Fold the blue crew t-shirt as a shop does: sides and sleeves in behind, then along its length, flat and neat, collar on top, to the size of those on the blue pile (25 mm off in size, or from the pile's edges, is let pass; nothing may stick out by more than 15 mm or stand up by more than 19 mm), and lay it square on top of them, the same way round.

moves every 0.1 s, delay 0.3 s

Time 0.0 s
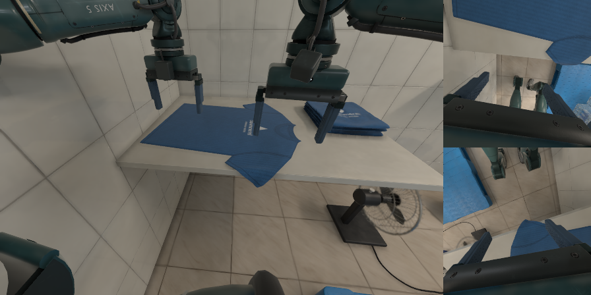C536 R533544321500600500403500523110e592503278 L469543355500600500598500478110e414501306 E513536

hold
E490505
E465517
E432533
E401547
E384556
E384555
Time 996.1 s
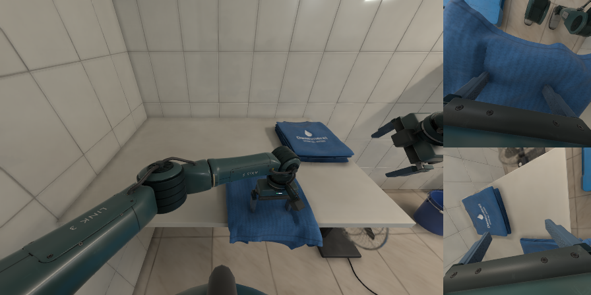C536 R616573341508587549495550413110e633541245 L539623331500600500400499493110e470563304 E500536

hold
L500500500500500500500
hold
hold
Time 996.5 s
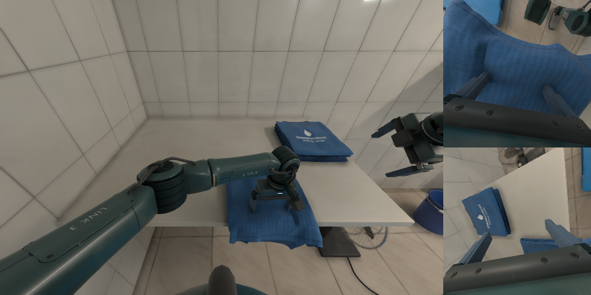C536 R616573341508587549495550413110e633541244 L539623331500600499400500493110e470562304 E500536

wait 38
L500502501
L500502502
L500502504
L500502505
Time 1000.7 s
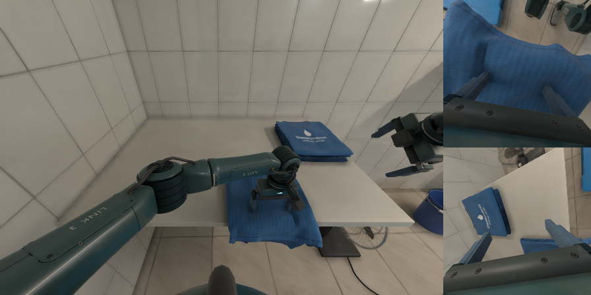C536 R616573341508587549495550413110e633541244 L539622331499600499400499493110e470562304 E500536

L500502506
L500502507
L500502506
L499502506
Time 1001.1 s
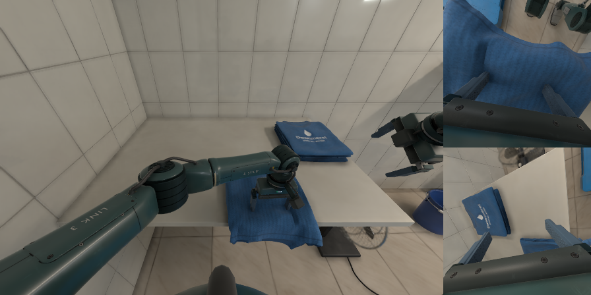C536 R616573341508587549495550413110e633541245 L539623332500600499400499493110e471562304 E500536

L499503505
L499503505
hold
hold
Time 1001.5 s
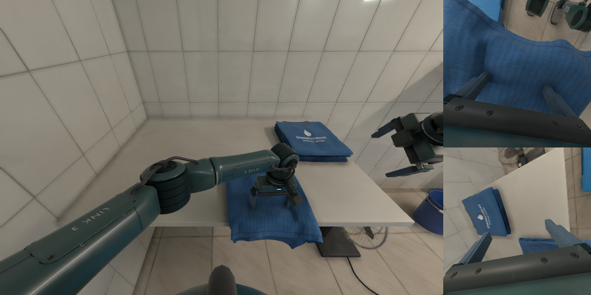C536 R616573341508587549495550413110e633541245 L539623334500600499400500493110e472562304 E500536

L500502501
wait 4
R499499501 L499501501
R498498502501500500500 L499500501
R498497503502500500500 L500499501
R498497502 L500498501
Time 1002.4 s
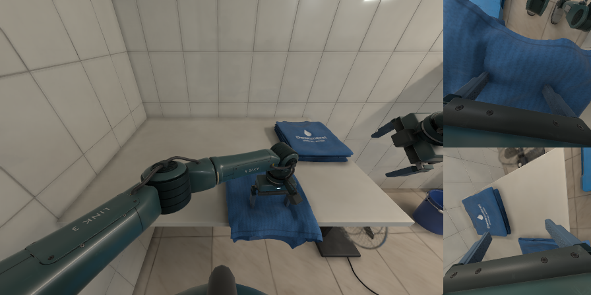C536 R616573341508587549495550413110e633541245 L539622335500600499400499493110e472561304 E500536

R498497502502499500500 L500498501
R497496503502499500500 L500497501
R497496503502500500500 L500496500
R496496503502500500500 L500495500
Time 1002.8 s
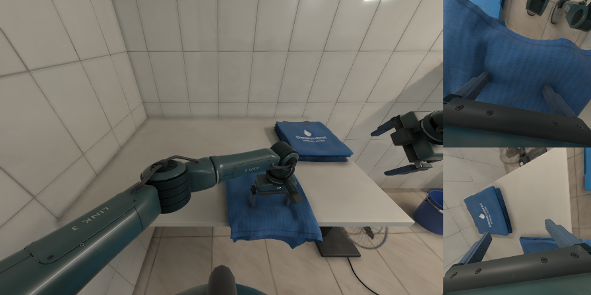C536 R615572342508586551495552414110e633541245 L539622335500600499400499493110e472561304 E500536

R496496504502499500500 L500495500
R496495504502499500500 L500495500
R496495503503500500500 L500495500
R496495503503500499500 L500494500
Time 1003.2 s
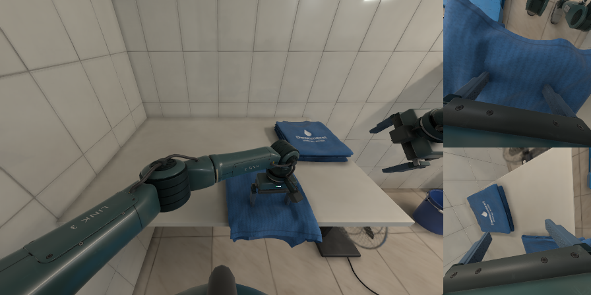C536 R614570343508584554496554416110e633540245 L539620335500600499400500493110e472560304 E500536

R496495504502499499500 L500494500
R496495505503499500500 L500493500
R496494504503500500500 L499493501501502500500
R495494503503500500500 L499493501503504500500
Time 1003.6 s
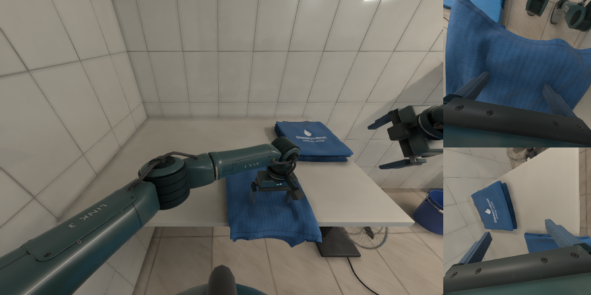C536 R612568345508582557497558418110e633540246 L539617335500600499400500493110e471559304 E500536

R494494504503499500500 L498492502504506501500
R495494505503499500500 L498491502504508501500
R495494505503499500500 L497491502504508500500
R494494505504499500500 L495491503504508500500
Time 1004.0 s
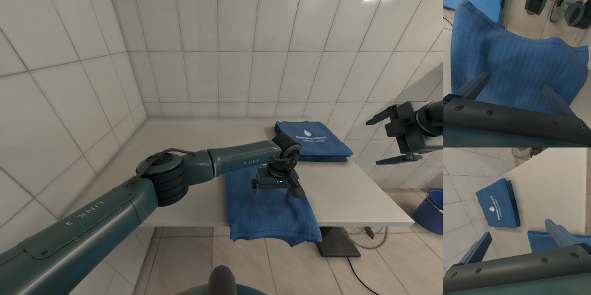C536 R610565347508579561497561421110e633540247 L539614335500600502400500497110e470557305 E500536

R494494505504499500500 L494490504505508501500
R494494505503500500500 L494489504505508501500
R494494505503500500500 L492489505505508500500
R494494505503499500500 L492489505504508500500
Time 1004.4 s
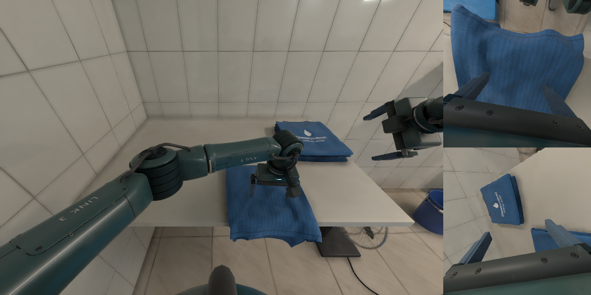C536 R608562349507576565499565424110e633540247 L537610337499600509400498510110e467554307 E500536

R496497503502499499500 L495493503503505500500
hold
R500501500500500500500
hold
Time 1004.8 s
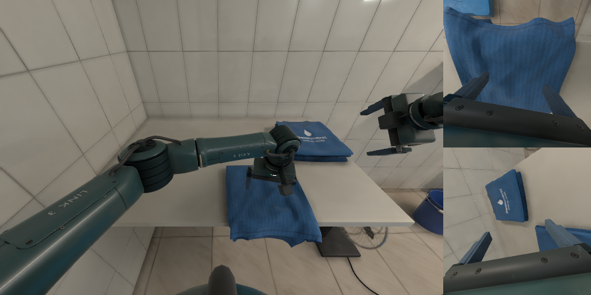C536 R605560351506573568499569427110e633539249 L534605338500599516402497521110e462552309 E500536

hold
hold
R498497502502500500500 L496494502501504501500
R495495505504499500500 L492488504503507501500
R493494506504499500500 L489486506505509501500
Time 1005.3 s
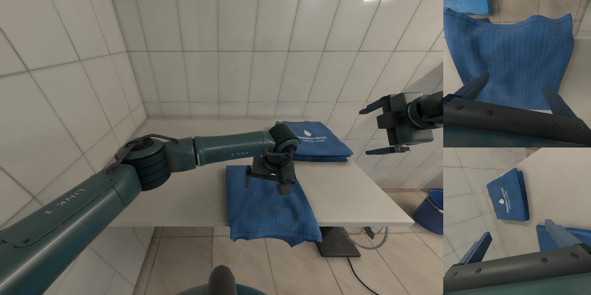C536 R605560351507572569500569427110e633540249 L534605339500599516402497522110e462552309 E500536

R492494506504499500500 L489487506505509501500
R492494506504499500500 L489487507505509500500
R493495506504499500500 L489487507505509500500
R493495506504500500500 L489486507506509501500
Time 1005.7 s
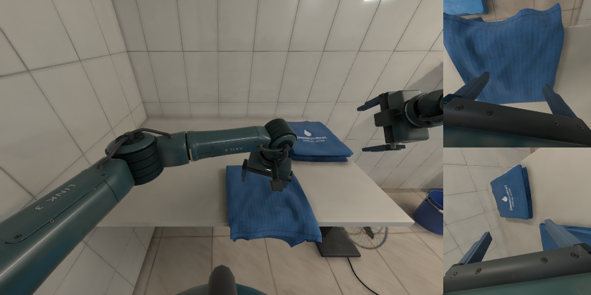C536 R602558354506568573500573432110e632539250 L530600341501597522406493533110e457548311 E500536

R492495505503500500500 L490486507506510501500
R492495505503500500500 L490486507505510500500
R492496506503500500500 L490486508505509500500
R492496506503500500500 L492486507506510501500
